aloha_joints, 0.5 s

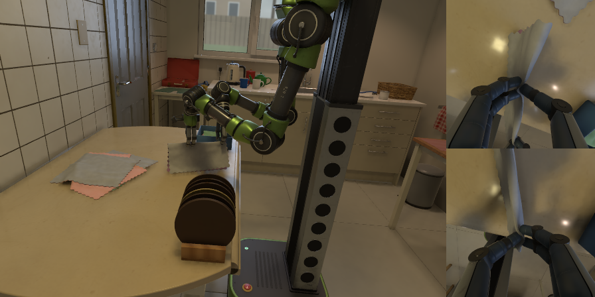R joints -12 -13 127 44 -112 101, 331 -94 904, 0 1 -100, 33 -94 -1, 0, tips 0 -7 142, 12 7 145, -12 8 144. L joints -28 7 106 24 -81 143, 472 -35 904, 0 1 -100, 38 -92 -1, 0, tips 0 6 142, 12 -7 144, -12 -7 144. Torso joints 656. Base. Camera 273 1120 1342, 4 -93 -36, -100 -6 6
[-0.487, 0.118, 1.852, 0.421, -1.416, 2.502, 0.00, 0.000, 0.006, 0.142, 0.012, -0.007, 0.144, -0.012, -0.007, 0.144, -0.211, -0.234, 2.217, 0.771, -1.956, 1.757, 0.00, 0.000, -0.007, 0.142, 0.012, 0.007, 0.145, -0.012, 0.008, 0.144, 0.656, 0.000, 0.000, 0.000]

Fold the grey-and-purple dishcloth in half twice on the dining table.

[-0.397, 0.045, 2.020, 0.469, -1.531, 2.471, 0.00, 0.000, -0.009, 0.134, 0.012, 0.005, 0.139, -0.012, 0.006, 0.138, -0.394, -0.217, 2.285, 0.758, -1.914, 1.937, 0.00, 0.000, 0.008, 0.134, 0.012, -0.007, 0.139, -0.012, -0.004, 0.139, 0.656, 0.000, 0.000, 0.000]
